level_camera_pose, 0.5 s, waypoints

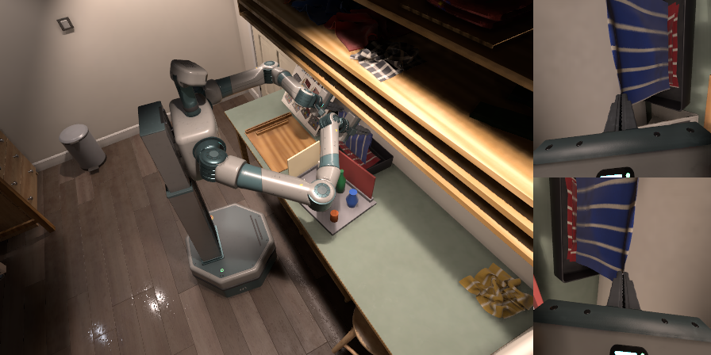R 348 1067 1173, 72 59 36, 53 -81 26, 2. L 256 1066 1361, 73 59 36, -53 81 -26, 2. Base. Camera 1318, -8 75 66, 99 11 0
R587767543572559536553419526002 L564767590573559536447581474002 B500500500

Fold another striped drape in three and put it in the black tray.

R592779546564570531563429532002 L568779593564570531437571468004
